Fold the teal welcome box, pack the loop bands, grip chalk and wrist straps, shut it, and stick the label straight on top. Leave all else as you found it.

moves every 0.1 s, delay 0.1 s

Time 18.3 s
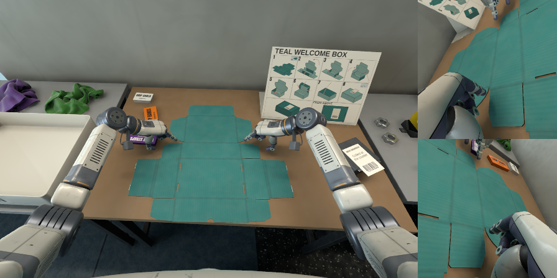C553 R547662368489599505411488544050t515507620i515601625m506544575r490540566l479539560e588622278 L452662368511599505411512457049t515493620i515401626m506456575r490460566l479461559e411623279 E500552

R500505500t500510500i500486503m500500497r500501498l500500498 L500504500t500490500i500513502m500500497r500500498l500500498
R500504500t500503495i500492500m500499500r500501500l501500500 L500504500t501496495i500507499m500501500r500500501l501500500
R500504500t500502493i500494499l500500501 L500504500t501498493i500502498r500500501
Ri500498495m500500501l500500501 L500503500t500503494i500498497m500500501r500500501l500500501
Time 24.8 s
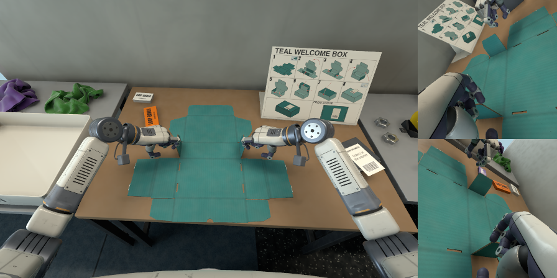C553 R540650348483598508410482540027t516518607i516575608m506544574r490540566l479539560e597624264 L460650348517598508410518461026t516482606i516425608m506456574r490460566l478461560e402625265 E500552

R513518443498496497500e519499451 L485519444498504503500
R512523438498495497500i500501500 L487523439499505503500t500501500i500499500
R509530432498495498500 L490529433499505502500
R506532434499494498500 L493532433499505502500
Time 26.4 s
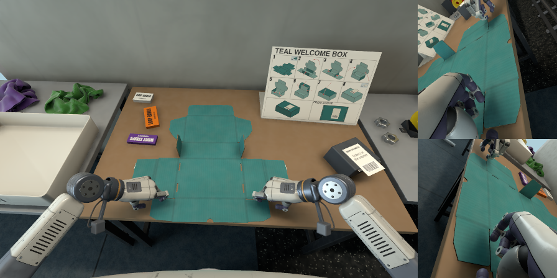C553 R546665309488599504406488531028t516517607i516577608m506544574r490540566l479539560e610619229 L452665310512599504405512470028t516483607i516423608m506456574r490460566l478461560e389621230 E500552

R496514501499500497500 L501514501499500504500
R495515501499500497500 L502515501499500504500e508506502
R495511501499500497500 L503511501499500503500
R494506500 L505506500
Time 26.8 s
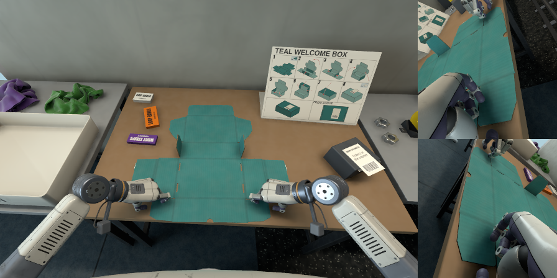C553 R545670309492600503405492531028t516517607i516577608m506544574r490540566l479539560e608621230 L453670310508600503405508470028t516483607i516423608m506456574r490460566l478461560e391623231 E500552

R493503500 L506502500
R492501500 L507501500
R492501500 L508501500
R494499500499500497500 L506499500499500503500t500501500
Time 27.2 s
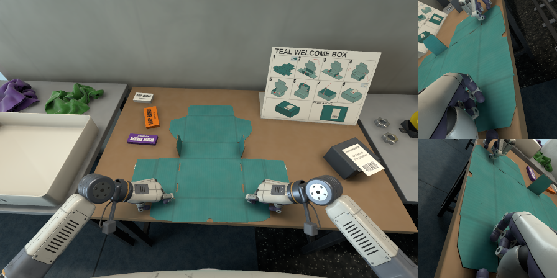C553 R542671310493600502405493531028t516517607i516577608m506544574r490540566l479539560e606622232 L455671310507600502405507470028t516483606i516423608m506456574r490460566l478461560e392624232 E500552

R496497500498500495500 L505497499498500505500
R497491500497500494500 L504492500498500506500t500499500
R497485500498500494500e498503510 L504486500498500506500
R493480499499500497500t501502499e498502508 L507479500499500503500t501498499
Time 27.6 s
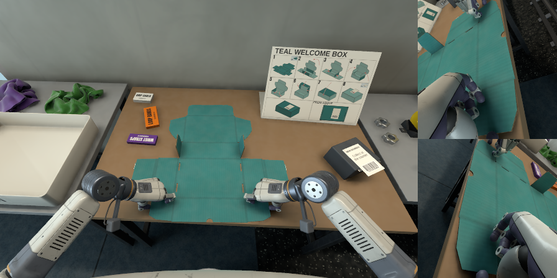C553 R542669309500600500405500531030t516515607i516576608m506544574r490540566l479539560e606623234 L456669310500600500405500470030t515485608i516423608m506456574r490460566l478461560e393625234 E500552

R489475500501500502500t501502499e498502505 L511475499500499498500
R485474500502500508500t501503498 L515474499502499492500t502497498
R481476499503500512500t500502500i500499500 L519476499503500488500t501499500i500501500
R478480499504500514500t500504500i500497499m500500499r500501499l500500499 L523479499504500486500t501496500i500503499m500500499r500500499l501500499
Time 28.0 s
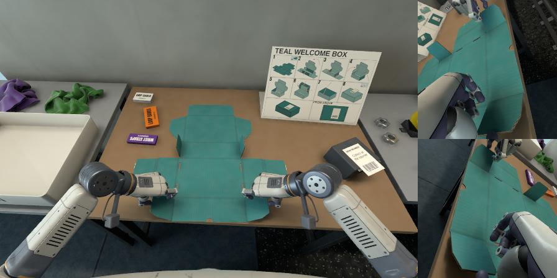C553 R538659310497600501405496531030t516515607i516576608m506544574r490540566l479539560e606623236 L459659310503600501405504469030t515485607i516423608m506456574r490460566l478461560e393625237 E500552

R475485499505500515500t500501500i500499500m500500501r500501500l500499500 L526484499504500485500t501496500i500504499m500500497r500500497l501500497
R472492500505500515500t501504499i500497499m500500499r500500499l500500499 L528492499504500484500
R470499500504500515500t501505499i500496499m500500498r500500498l500500498 L529499499504500485500t501495499i500504499m500500497
R469507500503500514500t501506499i501494499m500500497r500500497 L530508500504500486500t501494499i500505499m500500497r499499498l500499498e522512484
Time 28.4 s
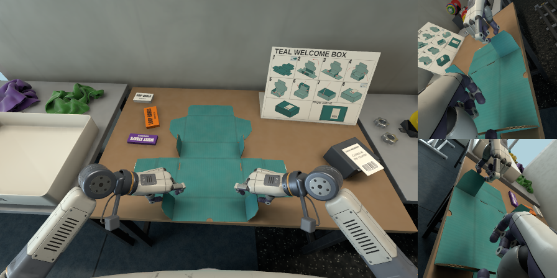C552 R528652310478597508407477530025t515519606i517574607m506544574r490540565l479539559e603625235 L469651311522597508407524471024t515481606i517427607m506456572r490460563l479461557e395626235 E500552

R469514501503500513500t501504500i500495499m500500497r500500497l501501498 L531515500503500487500t501496500i500505499m500500497
R471521501503500510500t501501500i501495499m500500497l501501498e475513488 L530521500502499490500t500499500i500505499r500499498
R472521499503501508500t501500500i500499500r500501498 L528521499502499493500t501499500i500502500
R480524497t500501501i500498501r500501499 L520524498502500496500t501499500i500502500r500499500
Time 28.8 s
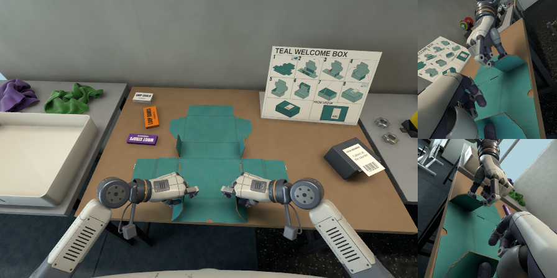C553 R516657309463592512412462529015t516525605i518567606m506544570r490540562l479540556e595629229 L482657309536592511412538471015t516475605i518433606m506456568r490459561l479460555e404631229 E500552

R489526498t500502501i500498501 L511526498t501497500i500502500m500500501r500500501
R498523500t500504500i500496500 L502523500t500500502i499498502m500500506r500500504l500500503
R504517501t501499501i500502501m500500505r500500502l500500502 L496517500
R505509500 L495509500t500503502l500500502
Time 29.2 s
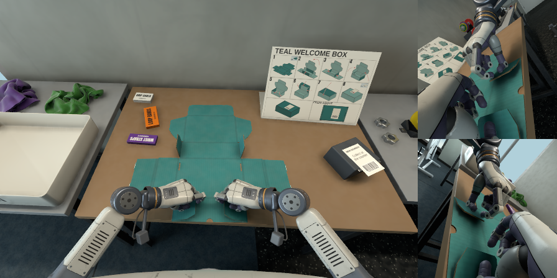C553 R512666309461591513413459529011t517528605i518564606m506544569r490541562l479540556e590632227 L486666309539591512413541472013t517473606i517433607m506457572r490459563l479460557e408633228 E500552

R504503500t500494502i499505501r500500502 L496504500t500505501i500498500r500500502l500501501
R504492500499499499500t500492502r500500502l500500502 L495492501499500501500r500501501
R507478501499499498500t499489502i499504500 L493479501499500502500t500511502i500497500r500501501l500501501
R511466502499500497500t500492501r500500502e511496506 L489466502499500503500e490496505
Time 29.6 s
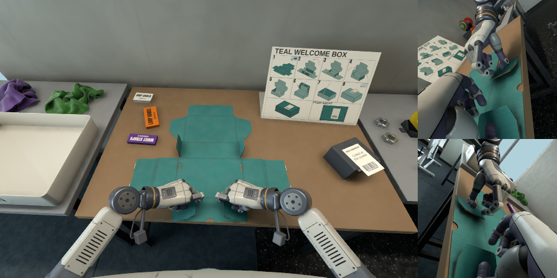C553 R513665309462592512413461529018t517524607i517570608m506544574r490541565l479540558e591631227 L484665309538592512412539472017t517476607i517431608m506456574r490459566l478461559e407632228 E500552

R516464502499500496500t499492500i499504500r500499501l500499501 L484463502499500504500t499508500i499496500
R525466506498500494500t500498499 L475465506498500506500t499502499
R530472509497500493500t500502499 L471472510498500507500t500499499
R522483508498500494500 L478484509498500506500
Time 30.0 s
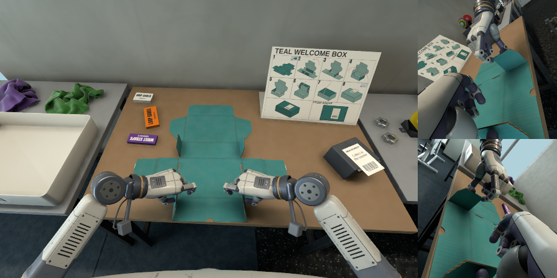C552 R520652310468594511411466529027t517516607i516574608m506544574r490540566l478539560e597628231 L478652311533594511410534471027t516483607i516427608m506456574r490460566l478461559e401630232 E500552

R509493504 L491494503t500498500
hold
R500500499 L500500499
hold
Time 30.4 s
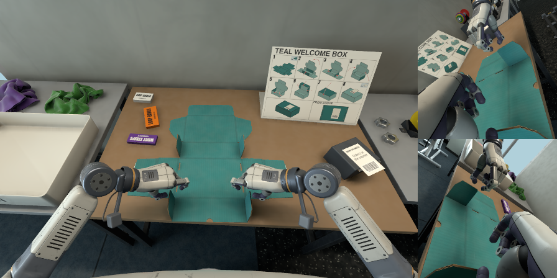C553 R526648312473596509409471530025t517519606i516574608m506544574r490540566l478539560e601626235 L472648312528596509409529471024t516481607i516426608m506456574r490460566l478461559e397628235 E500552

hold
hold
R500501501 L500501501
hold
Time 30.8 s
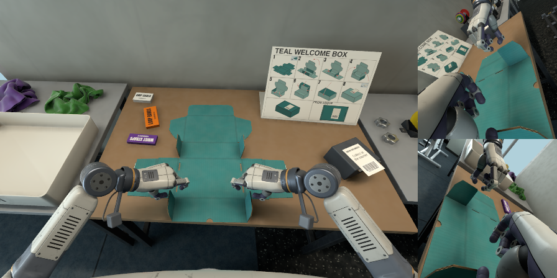C553 R526648312473596509409471530025t517519606i516574608m506544574r490540566l478539560e601626234 L472648312528596509409529471024t516481607i516426608m506456574r490460566l478461559e397627235 E500552

hold
hold
R479500520498497494500 L486505509500501500500
R460501539496494487500t500499500i500501500e463515573 L473510517500502501500t500501500i500499500
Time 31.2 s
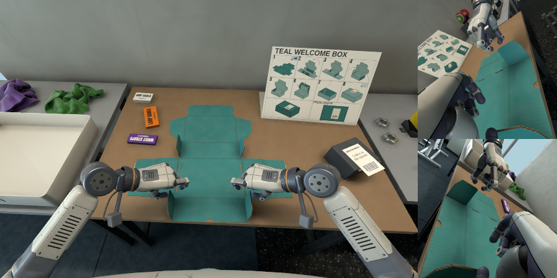C553 R525648313473596509409471529025t517519606i516574608m506544574r490540566l478539560e601626235 L472648313528596509409529471024t516481607i516426608m506456574r490460566l478461559e397628235 E500552

R450501550496493484500 L463514523499503502500
R454502545496493485500t500498500i500502500 L462515524499504502500i500499500
R464502536497494488500t499499500 L464513521499504502500e493494515
R473503527498496491500t499499500i500502500 L466512520500503502500t500501500i500499500
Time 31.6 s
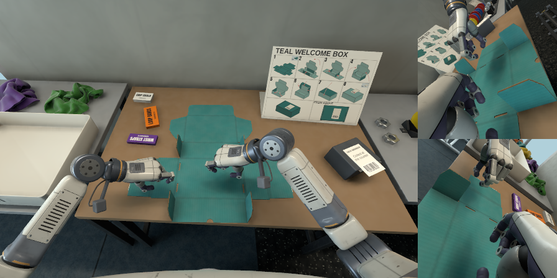C553 R510649328490599502403490522026t517518606i516575608m506544574r490540566l478539560e586630263 L460653320526596507407527474025t516481607i516425608m506456574r490460566l478461559e393624239 E500552

R483506517499498494500 L467512520500503502500
R490510509500499497500t500499500 L465514522500503503500i500499500
R496518504 L464514522499503503500
R499526500 L465513521499503502500t500501500i500499500
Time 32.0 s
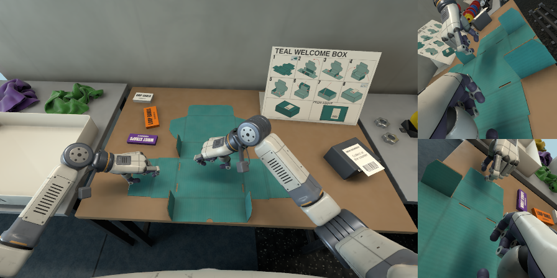C553 R501653337500600500402500518028t516517606i516577608m506544574r490540566l478539560e576627276 L444659330523597505405524479027t516482607i516424608m506456574r490460566l478461559e391622246 E500552

R501535499 L466513521500503502500
R501538500 L468512520500503502500
R500528500 L478509513500502502500
hold
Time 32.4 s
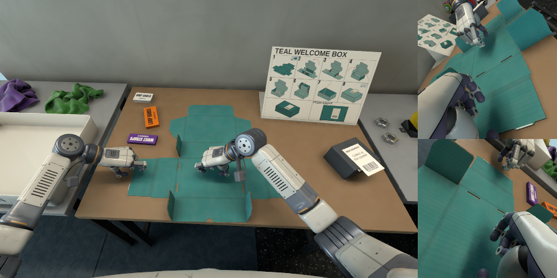C553 R501664337500600500402500518028t516517607i516577608m506544574r490540566l478539560e575629273 L432664337522598504404522482028t517483607i516423608m506456574r490460566l478461559e389620254 E500552

L499500500
hold
hold
hold
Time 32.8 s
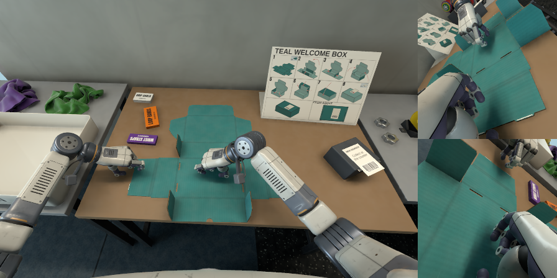C553 R501667337500600500402500518028t516517607i516577608m506544574r490540566l478539560e575630272 L429664338521598504404521483028t517483607i516423608m506456574r490460566l478461559e389619256 E500552

R500507501 L501508501499500502500
R500513501 L502515501499500505500
R499517500 L504517501499501505500
R499516501 L504513501500501504500
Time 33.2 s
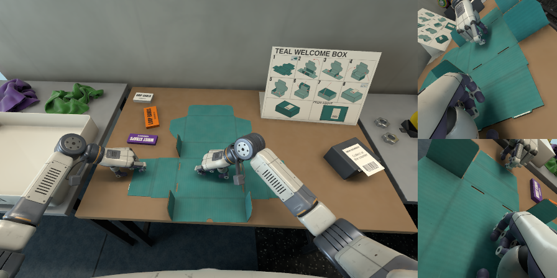C553 R501670337500600500402500518028t516517607i516577608m506544574r490540566l478539560e575630272 L430668339517599503403517483028t517483607i516423608m506456574r490460566l478461559e390620257 E500552

R500513500 L505507501500500502500
L506504501
Ri499500501 L507503502
L508503502
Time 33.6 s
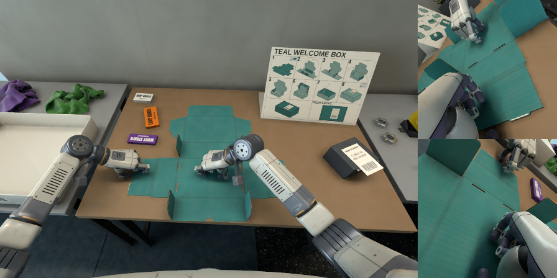C552 R501671338500600501402500518028t516517606i516577607m506544574r490540566l478539560e574630273 L431670339514599503402514483028t516483607i516423608m506456574r490460566l478461559e391621258 E500552

L506503501
R500513500
hold
Rt500499501
hold
Ri499501502 L501502502
L502501502
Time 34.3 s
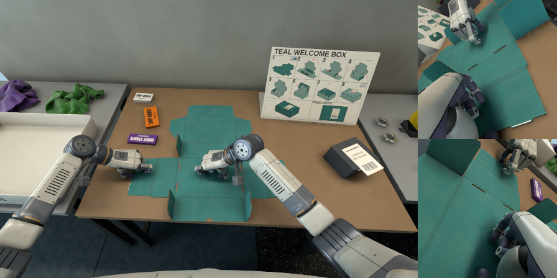C552 R501671338500600501402500518028t516517607i516577607m506544574r490540566l478539560e574630273 L433670339514599503402514483028t516483607i516423608m506456574r490460566l478461559e392621258 E500552

L503497501
L503492501
L504485501t500499499
L506479502500500499500
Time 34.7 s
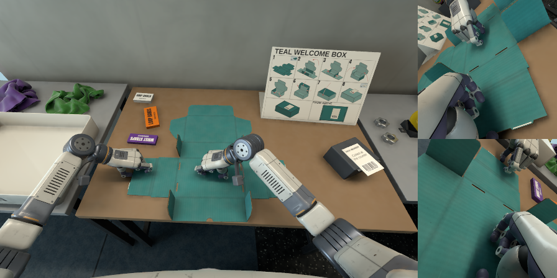C552 R501671338500600501402500518028t516517607i516576607m506544574r490540566l478539560e574630273 L434669339514599503402514483030t515484607i516423608m506456574r490460566l478461559e392621258 E500552

Ri499502501 L511476502500500498500
L515476502500500497500t501498499
Ri499503502 L519479501500500497500t501497498
L522481501500500497500
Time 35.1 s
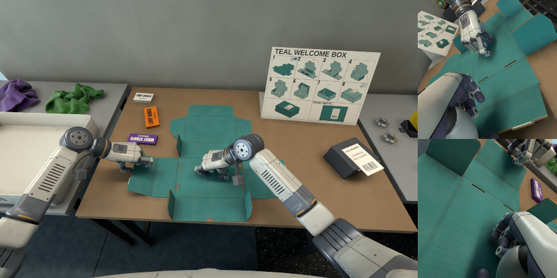C552 R501671338500600501402500518028t516517607i516576607m506544574r490540566l478539560e575630273 L438659339516599504403516484030t516485607i516423608m506456574r490460566l478461559e390620259 E500552

L515488501500500496500t501497498
Rt499500500 L499498502
Ri499503502 L482512502499500497500t501499499
Ri499503502 L473524503t500501500
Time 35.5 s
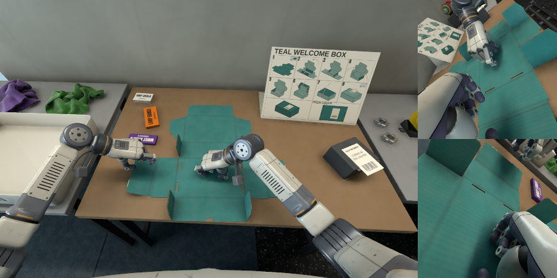C552 R501671338500600501402500518028t516517607i516576607m506544574r490540566l478539560e574630273 L441654339519598504403519484026t516481606i516423608m506456574r490460566l478461559e390620259 E500552

L475532502500500498500
L484534502500500497500t500502501
Ri499504502 L495529502500500497500
L503519502501500497500
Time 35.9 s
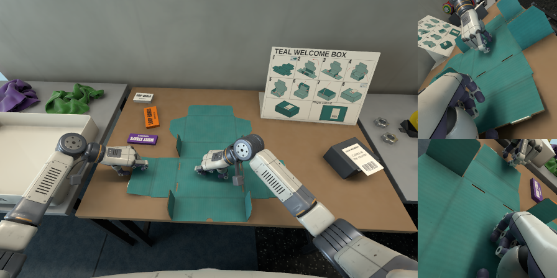C552 R501671338500600501402499518028t516517606i516576607m506544574r490540566l478539560e574630273 L432666339523597504404523483028t516482606i516423608m506456574r490460566l478461559e390620257 E500552

L511509502501500497500
L519503502
L521495502
L516485501
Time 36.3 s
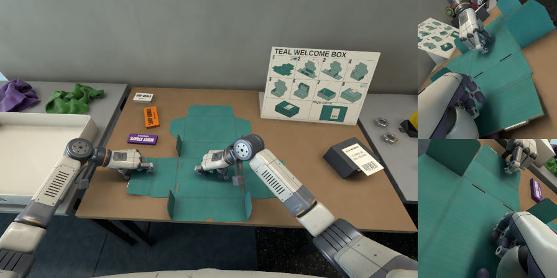C552 R501671338500600501402499518028t516517606i516577607m506544574r490540566l478539560e574630273 L438669339526596505405526484028t517483607i516423608m506456574r490460566l478461559e394623257 E500552

L510475502
L510467502
Rt500499501 L513464503499498499500
L517464503500496499500t499500500
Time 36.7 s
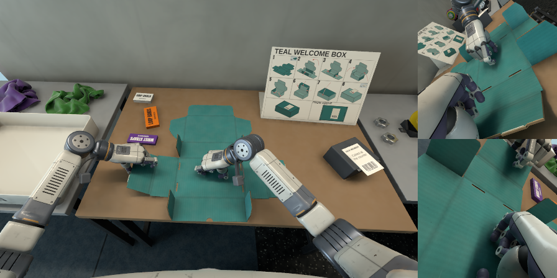C552 R501671338500600501402499518028t516517606i516577607m506544574r490540566l478539560e574630273 L443658339526597505405526484028t517483607i516423608m506456574r490460566l478461559e393622257 E500552

L523465503500494498500
Ri499505503 L529465503500494497500t499500499
L534469504500494497500
L539476504501494496500
